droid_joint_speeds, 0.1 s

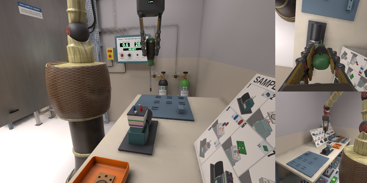R joints 42 9 29 88 1 54 -132, 458 -377 340, 0 1 -100, 100 0 0, 30. Torso joints 412. Camera 426 -908 336, -4 96 -28, 100 3 -3

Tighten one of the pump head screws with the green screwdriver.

[0.24, 0.03, 0.01, 0.00, 0.00, 0.01, -1.18, 1.00, 0.000]
